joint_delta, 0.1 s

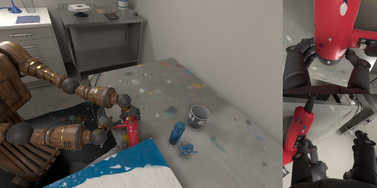R joints 64 -21 27 55 -84 -142, 669 208 832, -17 89 -43, -87 7 49, 126, tips 0 -73 146, 23 74 147, 0 74 147, -23 74 147. L joints 71 -3 28 -18 -93 27, 790 271 786, 12 29 -95, -88 -40 -24, 73, tips 0 47 145, 23 -42 146, 0 -44 147, -23 -38 147. Torso joints 557. Camera 949 -312 1595, -14 71 -69, 95 28 10

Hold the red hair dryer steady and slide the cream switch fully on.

R506500487501514500500t500491496i500500500m500500500r500500500 L504500492501500500485t500460489i500522496m500521497r500523495
